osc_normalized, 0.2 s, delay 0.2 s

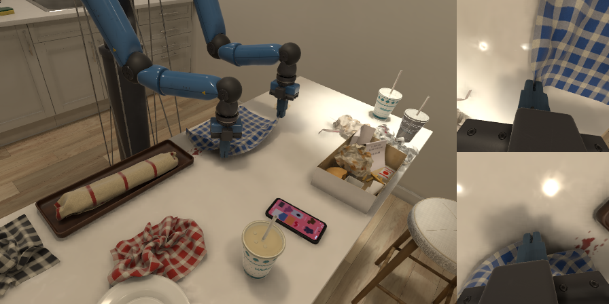R 563 -67 951, 3 0 -100, -66 -75 -2, 3. L 576 231 990, 10 -1 -100, -99 -13 -9, 3. Base. Camera 1043 -650 1560, -49 61 -63, 73 67 9

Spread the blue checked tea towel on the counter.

[0.029, -0.004, 0.084, -0.008, -0.041, 0.149, 0.92, 0.020, 0.000, 0.031, 0.007, -0.030, -0.029, 0.92, 0.000, 0.000, 0.000]
